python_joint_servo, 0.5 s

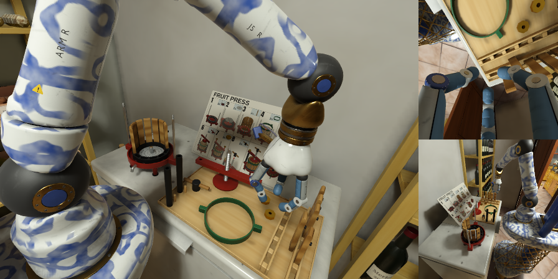R joints 12 19 -39 110 15 57 -2, 351 -285 202, 0 1 -100, 57 -82 -1, 32, tips 0 -24 147, 21 12 147, -21 12 147. Torso joints 585. Base. Camera 9 -330 514, 72 48 -50, 58 -81 5
arm.servo_j([0.204, 0.329, -0.686, 1.920, 0.259, 0.987, -0.042])
arm.gripper.move(0.032)
arm.move_thumb(0.000, -0.024, 0.147)
arm.move_index(0.021, 0.012, 0.147)
arm.move_middle(-0.021, 0.012, 0.147)
torso.move(0.585)
base.move(0.000, 0.000, 0.000)

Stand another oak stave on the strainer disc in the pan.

arm.servo_j([0.367, 0.630, -0.737, 1.619, 0.474, 1.079, 0.323])
arm.move_middle(-0.020, 0.012, 0.147)
